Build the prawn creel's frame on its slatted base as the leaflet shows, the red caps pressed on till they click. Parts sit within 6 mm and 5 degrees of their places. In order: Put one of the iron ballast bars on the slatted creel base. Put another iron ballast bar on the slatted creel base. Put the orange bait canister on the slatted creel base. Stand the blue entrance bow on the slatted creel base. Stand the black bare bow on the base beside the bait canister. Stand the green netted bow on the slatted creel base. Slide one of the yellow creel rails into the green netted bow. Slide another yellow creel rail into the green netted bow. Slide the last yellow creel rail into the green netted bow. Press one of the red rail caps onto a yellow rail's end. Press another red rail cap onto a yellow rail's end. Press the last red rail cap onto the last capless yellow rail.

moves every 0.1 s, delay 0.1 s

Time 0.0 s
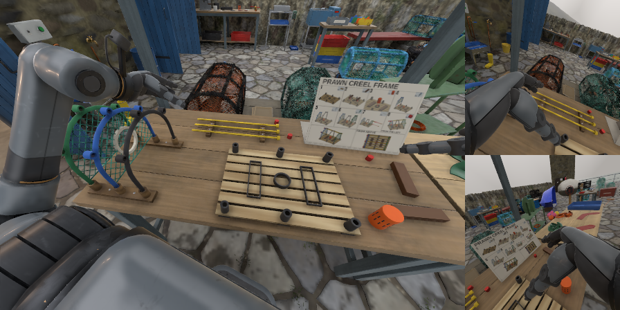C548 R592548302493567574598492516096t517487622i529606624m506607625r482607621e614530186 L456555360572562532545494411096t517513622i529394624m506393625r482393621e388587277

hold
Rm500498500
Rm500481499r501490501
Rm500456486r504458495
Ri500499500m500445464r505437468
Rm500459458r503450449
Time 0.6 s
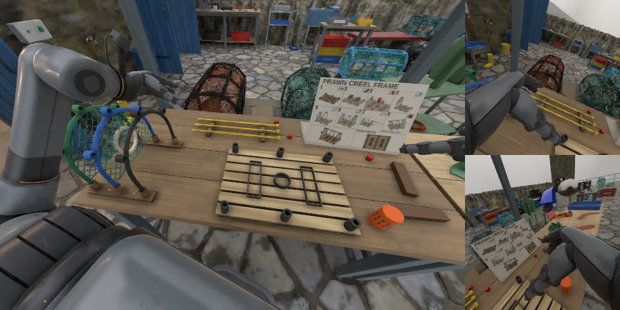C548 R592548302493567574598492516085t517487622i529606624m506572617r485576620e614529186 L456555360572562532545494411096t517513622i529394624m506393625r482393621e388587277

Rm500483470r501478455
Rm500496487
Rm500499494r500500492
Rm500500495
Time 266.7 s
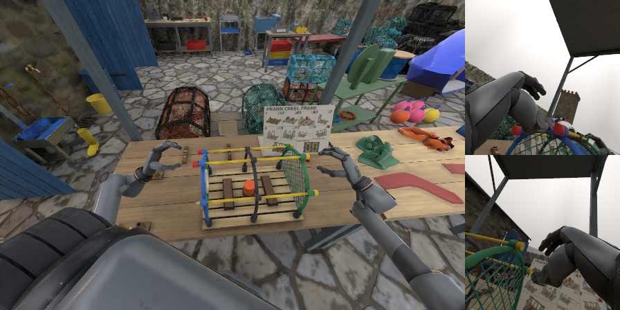C548 R590622354433538563495412548047t516515623i526579625m506579625r485579621e602601234 L441605351600495505508564424053t516488623i527419625m506418624r484419621e415617246

L476459523
L475458524
L475459524
L476458524e491493528
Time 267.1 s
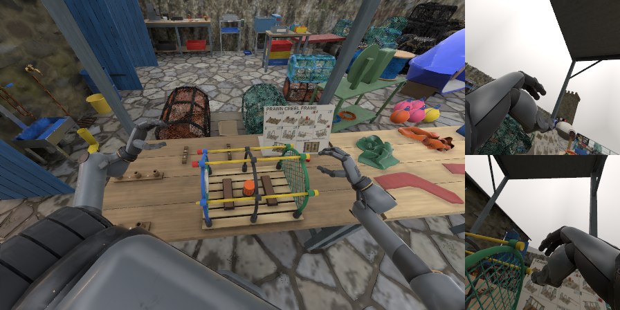C548 R590622354433538563495412548047t516515623i526579625m506579625r485579621e602601234 L432589360600495505507564424053t516488623i527419625m506418624r484419621e409614254

L476458524e492492530
L477458524e487487529
L477459523500499500500e484482528
L476459523e484479529
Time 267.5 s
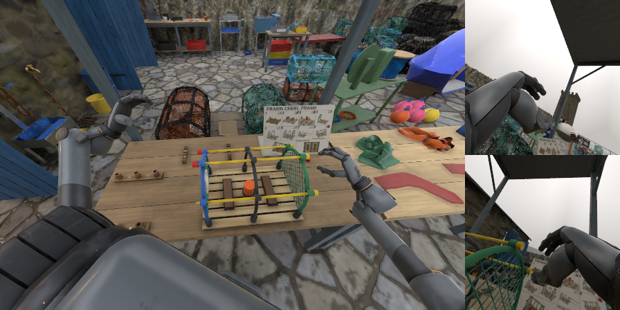C548 R590622354433538563495412548047t516515623i526579625m506579625r485579621e602601234 L421570371600495505507564424053t516488623i527419625m506418624r484419621e404610267

L475458524e485476531
L476458524e487474532
L478461523e489473530
L481465521e492473527
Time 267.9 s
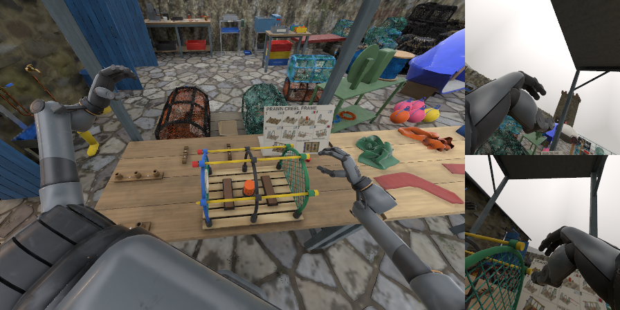C548 R590622354433538563495412548047t516515623i526579625m506579625r485579621e602601234 L410552381600495505508564424053t516488623i527419625m506418624r484419621e397599281

L486474515e495479520
L492484509e497487512
L497493504
hold
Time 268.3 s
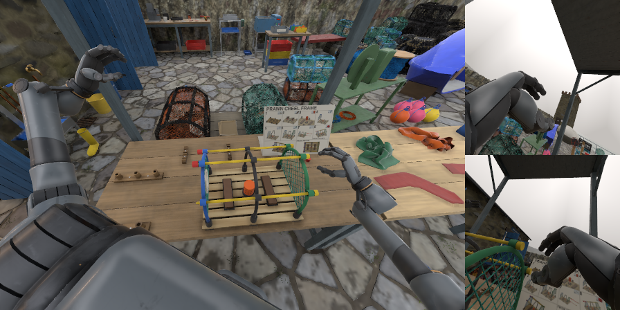C548 R590622354433538563495412548047t516515623i526579625m506579625r485579621e602601234 L405542387600495506508564424053t516488623i527418625m506418624r484419621e395589290

L500500499
hold
B500500499
L500500500 B500500494
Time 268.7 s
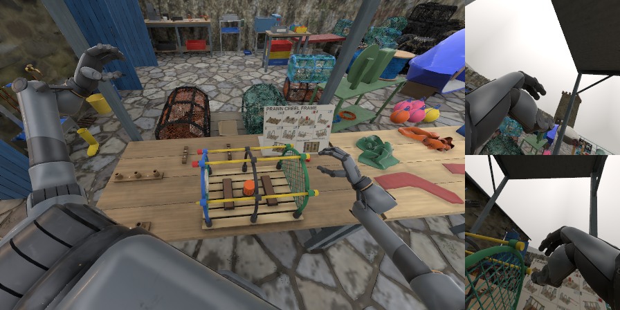C548 R590622354433538563495412548047t516515623i526579625m506579625r485579621e602601234 L405542387600495506508564424053t516488623i527418625m506418624r484419621e395589290

B500500484
B500500471
R502500499 L503499501 B500500459
B500500450
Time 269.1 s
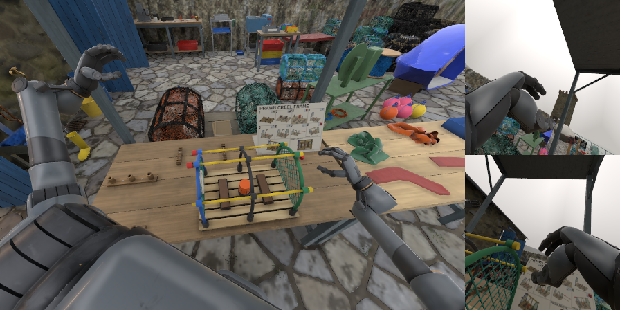C548 R590621354433539563495412548047t516515623i526579625m506579625r485579621e602601236 L405542387600494506508564424053t516488623i527418625m506418624r484419621e394589289

R502501498 B499500443
R501500499 B499500436
R500499499500501500500 L500500499 B500500429
L501500499500501500500 B500500425
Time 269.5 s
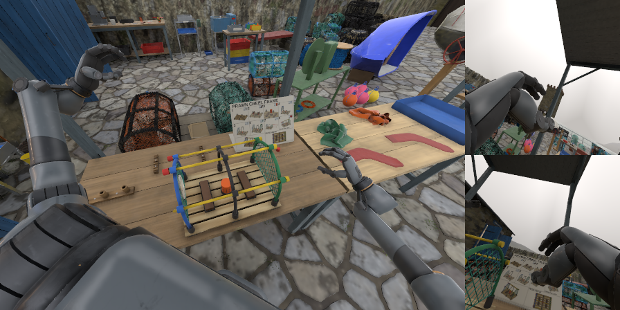C548 R590621353433539563495412548047t516515623i526579625m506579625r485579621e602601236 L405542387600495506508564424053t516488623i527418625m506418624r484419621e393589288

R501501499 B500500422
B500500422
B500500423
B499500425
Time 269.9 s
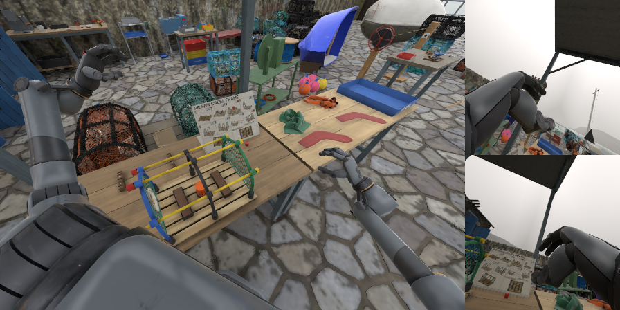C548 R590622353433539564495413548047t516515623i526579625m506579625r485579621e602601236 L405542387600495505507564424053t516488623i527418625m506418624r484419621e393589288

B499500429
B500500436
B500500444
R499500501 B500500453
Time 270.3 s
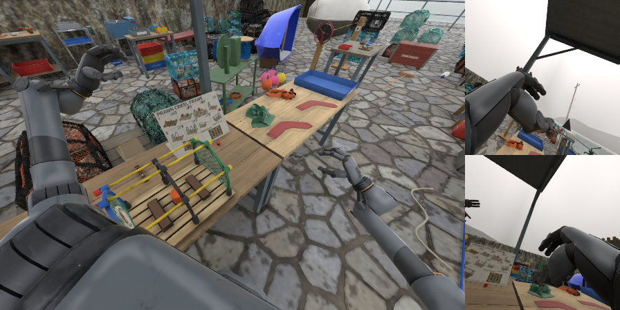C548 R590622353433538564495412548047t516515623i526579625m506579625r485579621e602601235 L405542387600495505507564424053t516488623i527418625m506418624r484419621e393589289

R499500501 L498500500 B500500463
B500500473
R498499500 L498500499 B500500484
R498499501500499500500 L498500499500499500500 B502500496
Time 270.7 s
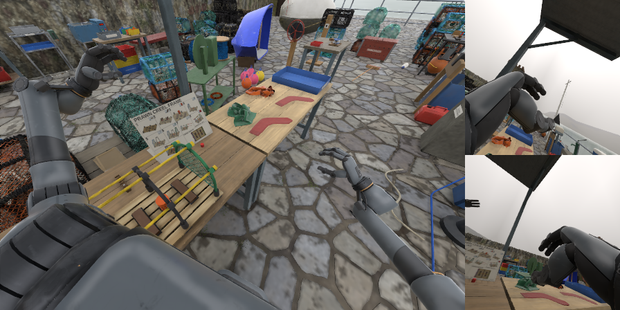C548 R590622353433538564495412548047t516515623i526579625m506579625r485579621e602601234 L405542387600495505507564424053t516488623i527418625m506418624r484419621e394589290

L498500499 B508500508
B518500520
B530501531
R500503505 L500503505 B541502541
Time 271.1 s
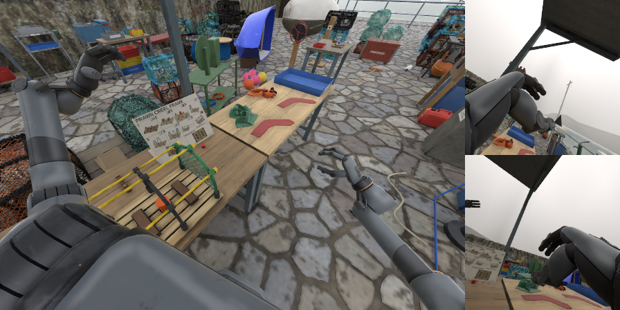C548 R590621354433538563495412548047t516515623i526579625m506579625r485579621e602601232 L405541387600494506508564424053t516488623i527418625m506418624r484419621e395589292

B550502548
B556503553
L499501501 B560503558
B563504562
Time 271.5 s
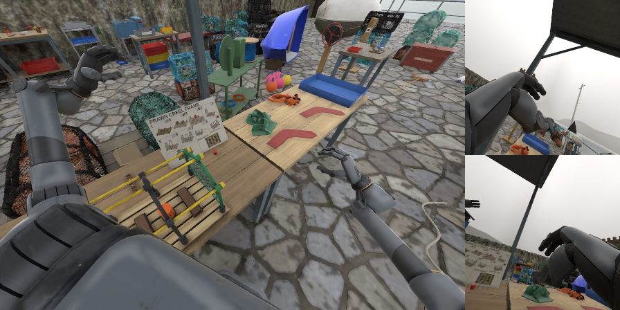C548 R589622354432538563495412548047t516515623i526579625m506579625r485579621e601601228 L404542387600495506508564424053t516488623i527418625m506418624r484419621e395589290

B563504562
B562504560
R499500501 B558503554
B552502548
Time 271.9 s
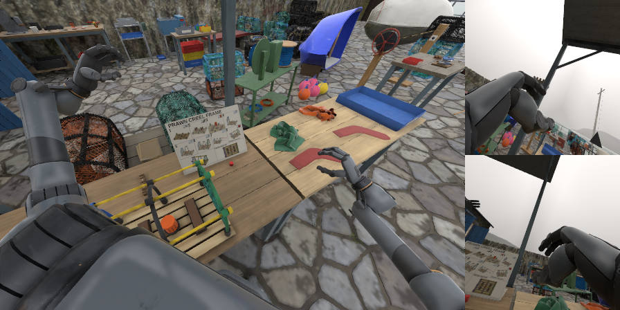C548 R589622354432539563495413548047t516515623i526579625m506579625r485579621e602601233 L404542387600495506508564424053t516488623i527418625m506418624r484419621e394589290

B543502541
B534501534
R499497496 L499498496 B523501522
L500498497 B511501510
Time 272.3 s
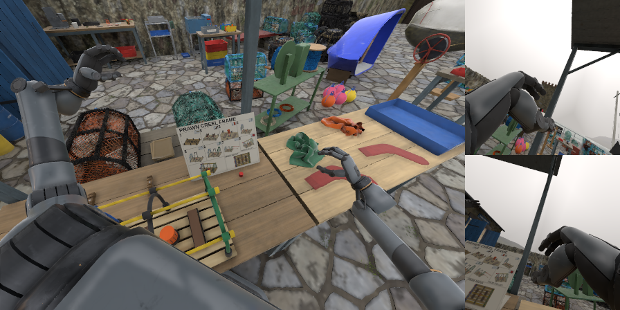C548 R589622354432539563495413548047t516515623i526579625m506579625r485579621e601601231 L404542387600495506508564423053t516488623i527418625m506418624r484419621e394589289

R501498496
L501497496
hold
hold
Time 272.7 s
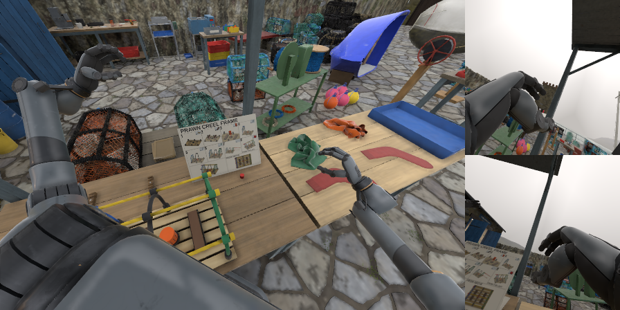C548 R590621354433538563495412548047t516515623i526579625m506579625r485579621e602601234 L405541387600495506508564424053t516488623i527418625m506418624r484419621e395589291

hold
R500501501
hold
hold
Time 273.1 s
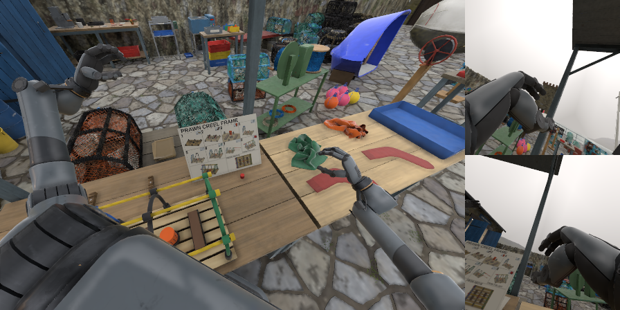C548 R590622353433539563495413548047t516515623i526579625m506579625r485579621e602601233 L405542387600495506508564424053t516488623i527418625m506418624r484419621e395589290

hold
L501500500
L507499499501501502500
L515498495502502505500
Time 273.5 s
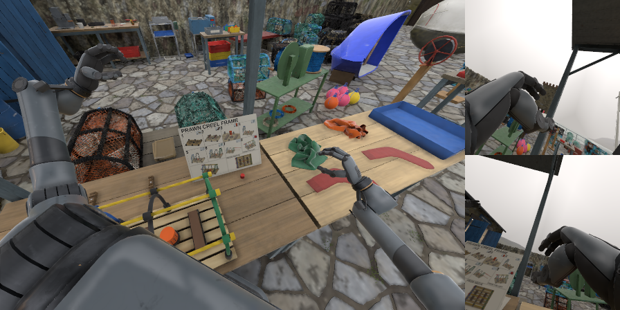C548 R590622354433539563495413548047t516515623i526579625m506579625r485579621e602601233 L406542387600496505507565424053t516488623i527418625m506418624r484419621e395589290

L527495490504504508500
L539493485505505512500
L547492481506506514500e495499492
L550494480506506515500e493497491
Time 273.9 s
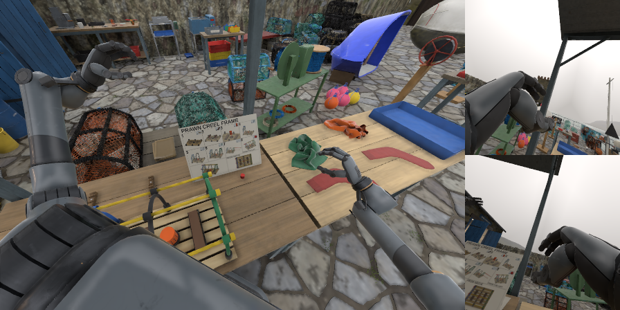C548 R590622354433539563495413548047t516515623i526579625m506579625r485579621e602601234 L419540382600510500493569428053t516488623i527418625m506418624r484419621e395590289

L549496479506505515500e494497491
L549498478506504515500e493496491
L549500478505504515500
L549502478505503516500
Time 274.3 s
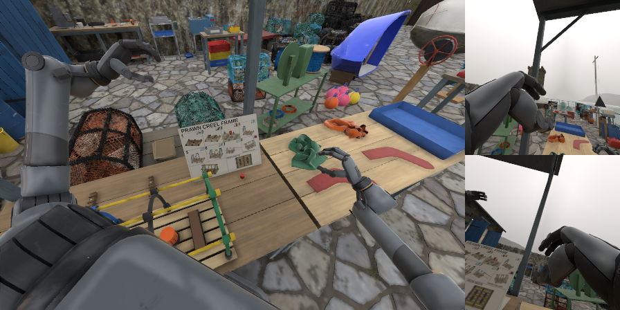C548 R590622354432538563495412548047t516515623i526579625m506579625r485579621e602601234 L441540372594532495472571435053t516488623i527418625m506418624r484419621e392589285

L550505478505503516500
L550508478505503516500e491486496
L549511479505503516500e490481498
L548515481505504516500e492480502
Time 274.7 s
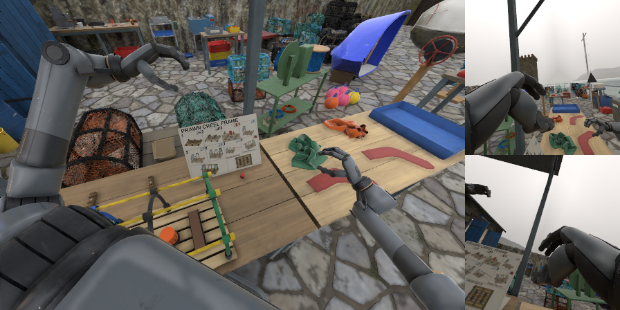C548 R590622354433538563495412548047t516515623i526579625m506579625r485579621e602601234 L463543363583555494452566442053t516488623i527418625m506418624r484419621e388584283

L547519483506505516500e494478507
L547523485506505517500e494474510
L545528488506505517500e496471513
L542532491506506516500e500468517
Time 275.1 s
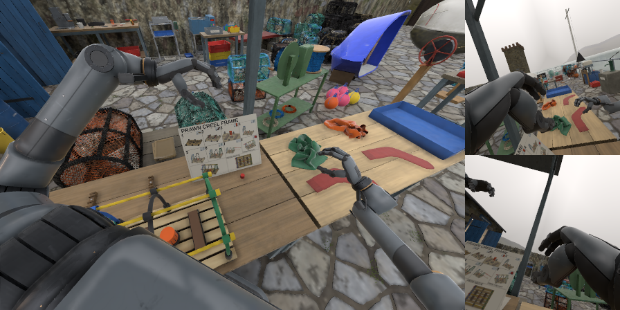C548 R590622354433538563495412548047t516515623i526579625m506579625r485579621e602601234 L483553356566575494432555452053t516488623i527418625m506418624r484419621e385574285

L539536495506507515500e504466521
L536540499506508515500e509465526
L530544503506509514500e514472528
L525546507506509513500e518490529
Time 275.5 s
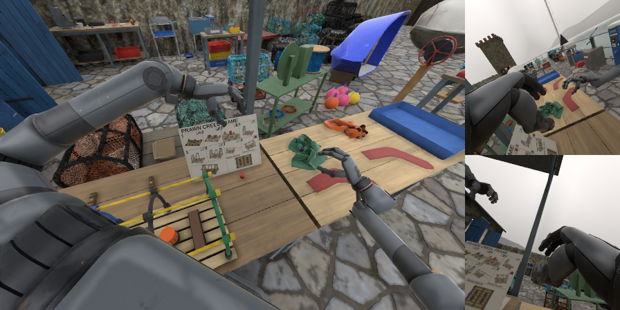C548 R590622354433538563495412548047t516515623i526579625m506579625r485579621e602601234 L499571354545589495416541465053t516488623i527418625m506418624r484419621e386559295

L521547511505509512500
L519549512505510511500
L516550513505510511500
L513550514504510510500
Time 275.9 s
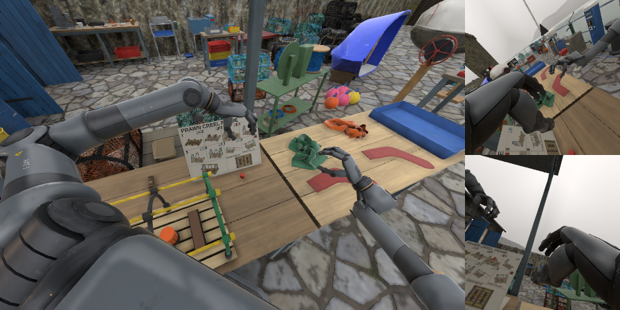C548 R590621354433539563495413548047t516515623i526579625m506579625r485579621e602601233 L507592358527596496405526481053t516488623i527418625m506418624r484419621e395561307

L511550515504510509500
L509551515503509509500
L506551515503509508500
L504551515503509507500
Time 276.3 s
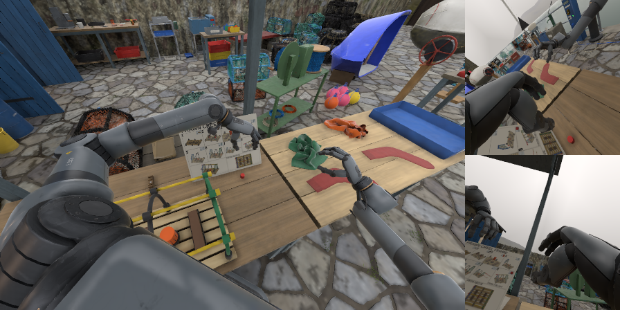C548 R590621354433539563495413548047t516515623i526579625m506579625r485579621e602601233 L511615365513599497401513496053t516488623i527418625m506418624r484419621e407572316

L503551515503508506500
L502551514502507505500e524515507
L501552513502506505500e523514505
L500552512502505504500
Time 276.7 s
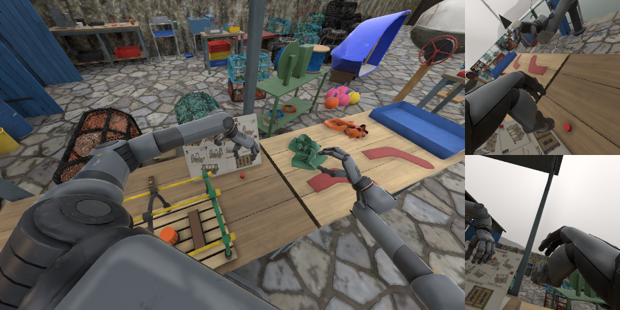C548 R590621354433539563495413548047t516515623i526579625m506579625r485579621e602601233 L512638372504600499400504509053t516488623i527418625m506418624r484419621e418581319

L500552509502504503500
L500551506501503502500
L500547503501502501500
L500538501
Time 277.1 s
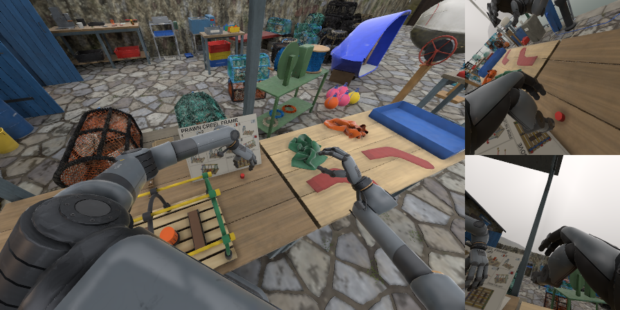C548 R590622354433539563495413548047t516515623i526579625m506579625r485579621e602601233 L512663376500600500401500515053t516488623i527418625m506418624r484419621e431590319

L499529500
L499519500
L500509500
hold
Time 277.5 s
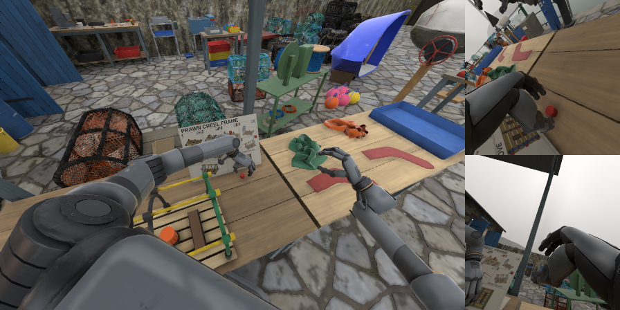C548 R590622354433539563495413548047t516515623i526579625m506579625r485579621e602601233 L512672376500600501401500515053t516488623i527418625m506418624r484419621e435594318

hold
hold
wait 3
L499503500t500494500i500505500m500505500r500505500
L499508500
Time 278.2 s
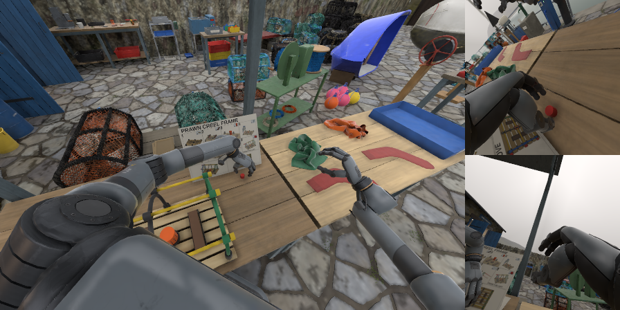C548 R590622354433538563495412548047t516515623i526579625m506579625r485579621e602601234 L512672376500600501401500515053t516488623i527419625m506419624r484419621e435594318

L500513501i500505500m500505500r500505500
L501516502t500496500i500505500m500505500r500505500
L500514501t500496500i500505500m500505500r500505500
L500510500i500505500m500505500r500505500
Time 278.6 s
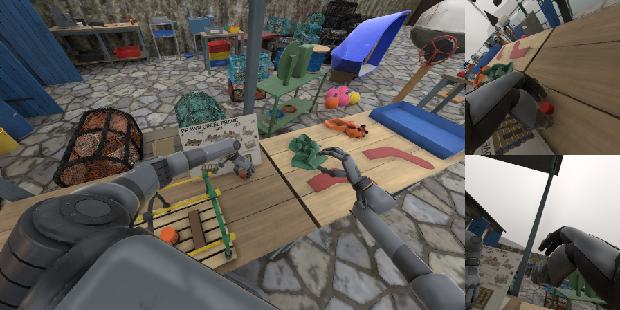C548 R590622354433539563495413548047t516515623i526579625m506579625r485579621e602601233 L512678376500600501401500515040t517482623i526426625m506426624r485426621e439596318

L499505500t500497500i500505500m500505500r500505500
L500501500499501500500t500496500i500505500m500505500r500505500
Li500505500m500505500r500505500
L500500500500500500500t500496500i500505500m500505500r500505500
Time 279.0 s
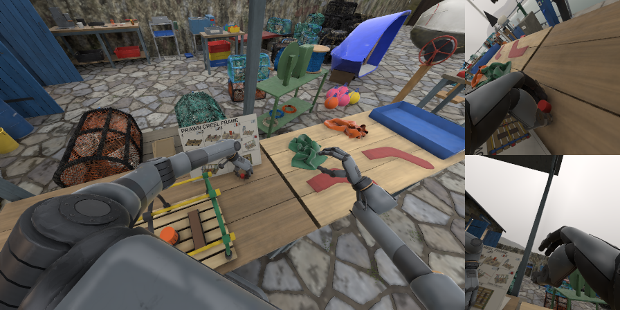C548 R590621354433539563495412548047t516515623i526579625m506579625r485579621e602601234 L512680376500600500401500516028t517477623i525433625m506433624r486433621e441596318

Lt500496500i500505500m500505500r500505500
Lt500496500i500505500m500505500r500505500
Lt500496500i500505500m500505500r500505500
Lt500496500i499506500m500505500r500505500
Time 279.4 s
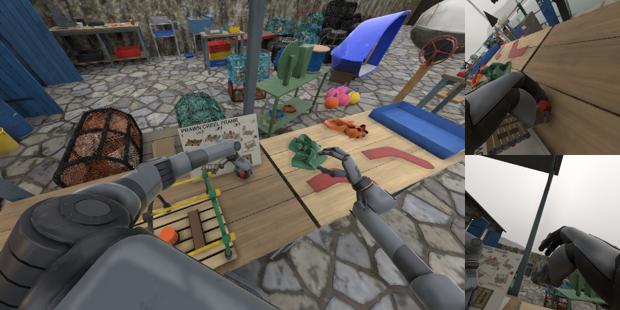C548 R590622354433539563495412548047t516515623i526579625m506579625r485579621e602601234 L512680376500600500401500516019t517474623i525437625m506438625r486438621e441596318

Lt500501500i500500499m500505500r500505500
L500500500t500498500i500502499m500501500r500505500
Lt502479494i499512496m500504498r500504500
Lt505462484i498522492m500508495
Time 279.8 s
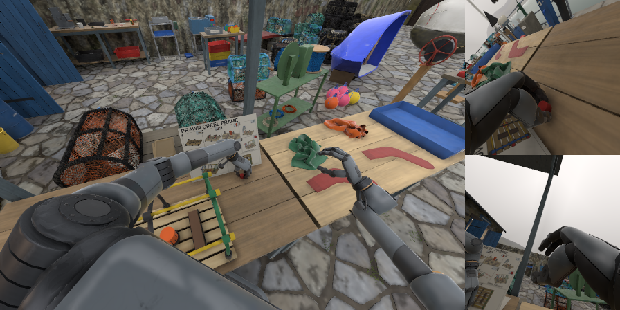C548 R590622354433538563495412548047t516515623i526579625m506579625r485579621e602601234 L512680376500600500401500516016t516472624i525439625m506441625r487445621e441596318

Lt505463484i498522491m500510495
Li498524490m500512495r500502500
L500499500m500513494
L500494500r500501500
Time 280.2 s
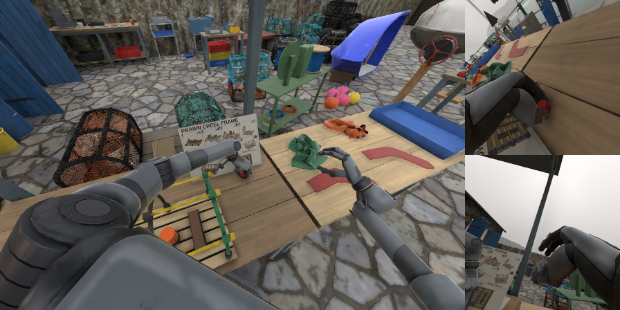C548 R590621354433538563495412548047t516515623i526579625m506579625r485579621e602601234 L512680377500600500401500516013t514469623i525439625m506440625r487447621e441596318

L500488500t508466485
L500477500e486490504
L498468500
L493461503
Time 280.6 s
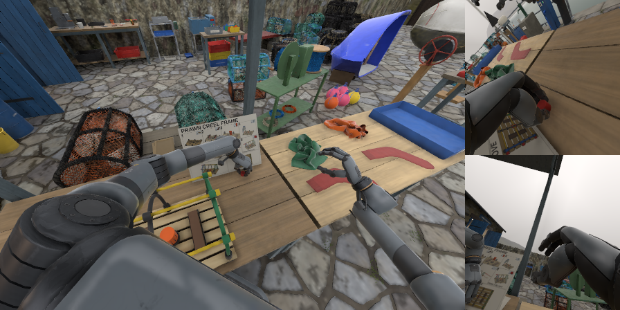C548 R590622354432538563495412548047t516515623i526579625m506579625r485579621e602601234 L511671377500600501401500516013t515469623i525439625m506440625r487447621e435593319

L486458506t509462482i498527488m500514493
L482456509t510458478i498530485m500516492
L480456509t510455474i497532483m500517491
L479456509
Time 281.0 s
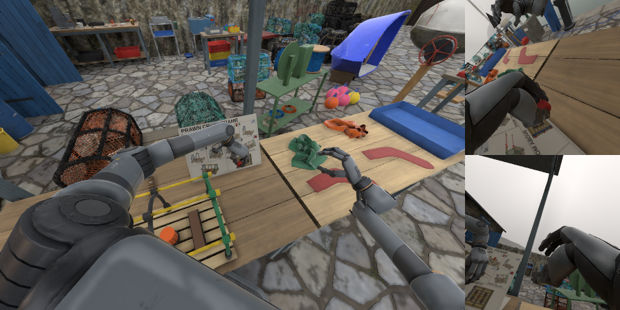C548 R590622354432538563495412548047t516515623i526579625m506579625r485579621e602601234 L505654379500600501401500516013t515469623i525439625m506441625r487447621e427587320

L479456509e482478503
L480456510t511456475e484477503
L480456510
L480456509
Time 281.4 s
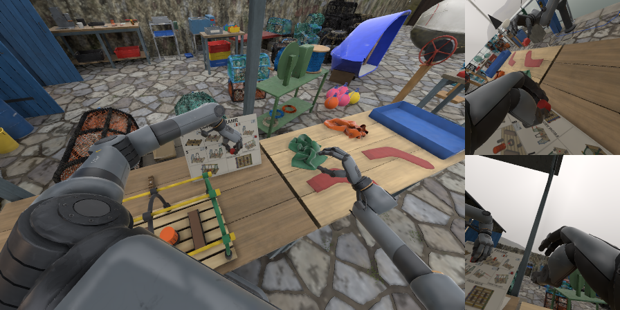C548 R590621354432538563495412548047t516515623i526579625m506579625r485579621e602601234 L495632384500600501401500516012t515469623i525439625m506441625r487447621e417576321

L480456510
L481460509
L483465508
L488475506
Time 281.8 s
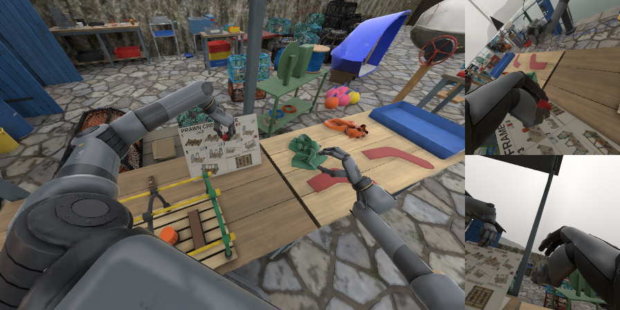C548 R590621354433538563495412548047t516515623i526579625m506579625r485579621e602601234 L488616387500600501401500516012t515469623i525439625m506441625r487447621e414570321

L493485504
L496493502
hold
L500500500
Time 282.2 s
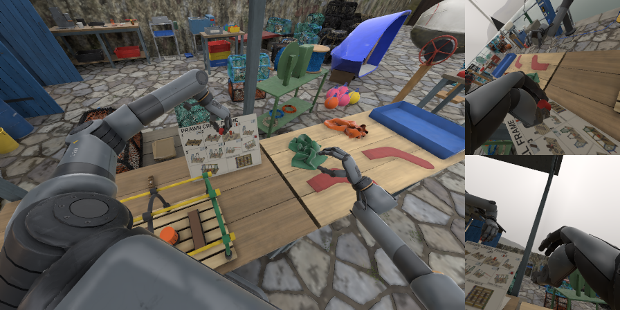C548 R590621354433538563495413548047t516515623i526579625m506579625r485579621e602601233 L485610389500600500401500516012t515469623i525439625m506441625r487447621e413567322

hold
B500500501
L500500500 B496500507
B490500519
R499499499 B482499536
R497497498 L496498497 B475499554
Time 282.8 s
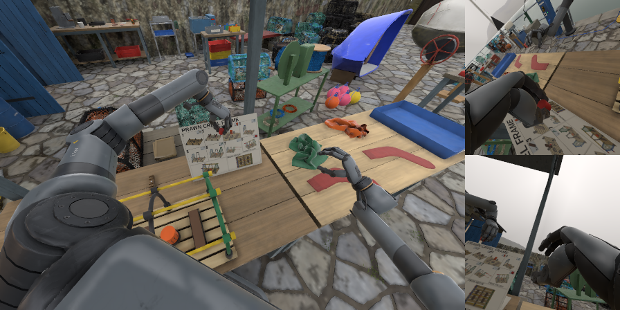C548 R589622353432539563495413548047t516515623i526579625m506579625r485579621e602601232 L484610388500600500401500516012t515469623i525439625m506441625r487447621e413567321

R495497498 B469498568
L496498498500499500500 B464496579
R497499500 L497499499 B460495587
B458495587
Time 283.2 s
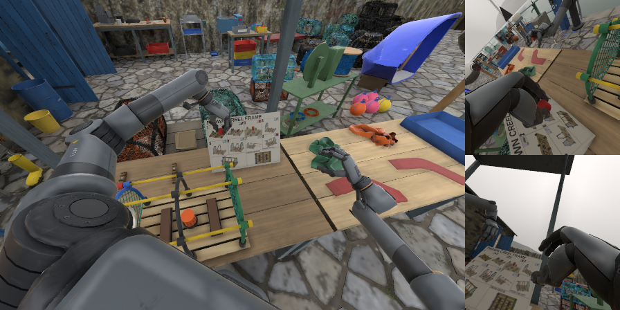C548 R589622354432539563495413548047t516515623i526579625m506579625r485579621e601601235 L484610389499600500401499515012t515469623i525439625m506441625r487447621e409567316

L500499498 B458495584
B458495581
Lt512456475m500518490 B460495576
B463495568
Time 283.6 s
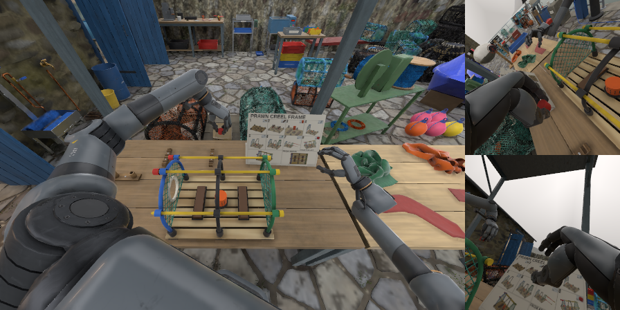C548 R589621354433539563495413548047t516515623i526579625m506579625r485579621e602601234 L484610389500600500401500515012t515469623i525439625m506441625r487447621e413567321

L502500500 B468496557
R502501500 Lt507456475i497533482m500515492 B474496544
R503501500 B481497530
R504502500 L504501501t501462481i498531485m500512494 B488497516
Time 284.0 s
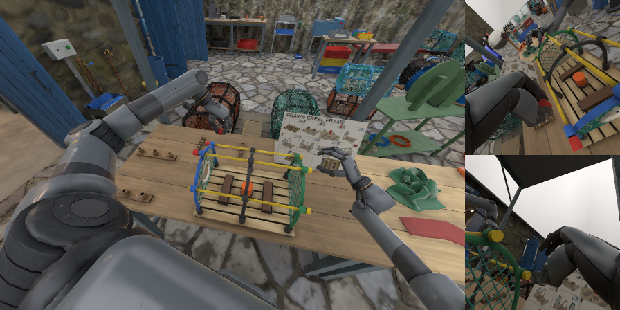C548 R589621354433539563495412548047t516515623i526579625m506579625r485579621e603601234 L484610389500600500401500515010t523468623i525438626m506444624r487447621e414567322

R505502500 L505501502500501501500t500463482i498530485 B495497504
Lt501459478i497533483m500513492
L502500502500500500500t501457476i497534482m500514491
hold
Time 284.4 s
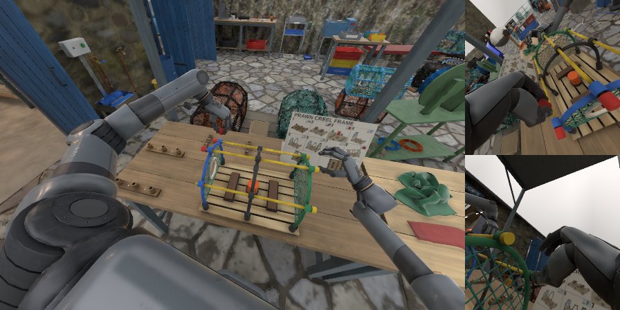C548 R590621353433538563495413548047t516515623i526579625m506579625r485579621e602601233 L485610389499600500401499516011t522468622i525439625m506443624r487447621e413567322

Lm500516491
hold
hold
Lt505458477i497533482m500518490
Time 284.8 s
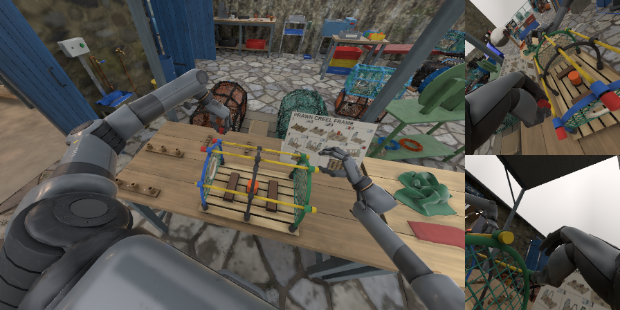C548 R590621354433539563495412548047t516515623i526579625m506579625r485579621e603601234 L485610389500600501401500516011t518467622i525439625m506440625r487447621e414567322

hold
hold
R500501493500501500500 L497499499499499499500 B500500500
R500504485500502500500 L495499499497497497500
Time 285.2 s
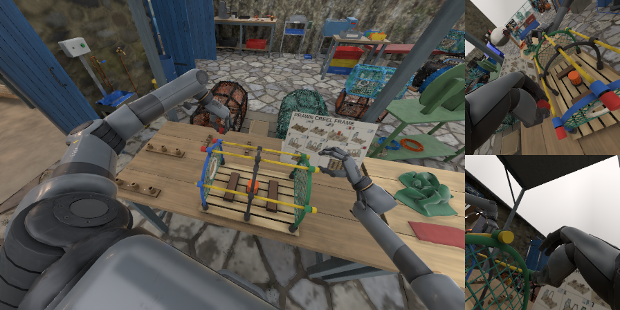C548 R590621353433538563495413548047t516515623i526579625m506579625r485579621e602601233 L485610389500600500401499516011t516468622i525440625m506440625r487447621e413567322

R500509472500505500500 L491500498493495494500
R500513461501508500500 L487501497491494491500t509458477i497532483m500520489
R497515453501511500500 L484502496489492489500
R494515450500513499500 L482502496488491489500
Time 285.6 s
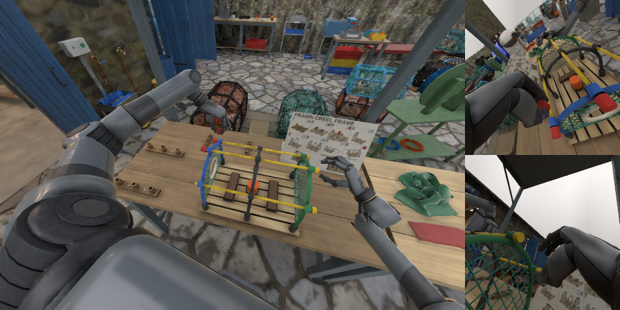C548 R590626340439538569500412548047t516515623i526579625m506579625r485579621e601606212 L480610388511599490401511507012t515468622i525440625m506439625r487447621e410569319

R493515450500511499500 L480502496488491489500
R494515449500509500500 L479502496488491489500
R494516450500507501500 L479503496488491489500
R493517451500506501500 L479503495488492489500
